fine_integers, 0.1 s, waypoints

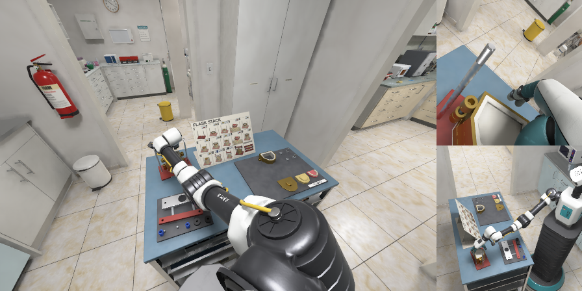R 673 -399 974, 1 -1 -100, 92 -39 1, 95, tips 15 -8 124, 24 103 125, 6 102 126, -10 43 57, -22 41 52. Base. Head -51 38. Camera 48 -71 1558, 50 -61 -62, -77 -63 0
67313,-39913,97391,26039,17288,29,9478,1499,-751,12423,2413,10259,12537,648,10195,12569,-1024,4282,5654,-2195,4121,5154,0,0,0,-8832,6627

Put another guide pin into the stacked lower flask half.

67313,-39913,98791,26046,17291,43,9578,1501,-893,12429,2410,10308,12548,648,10295,12569,-1019,3943,6210,-2109,3956,5784,-4,1,4,-8778,6622
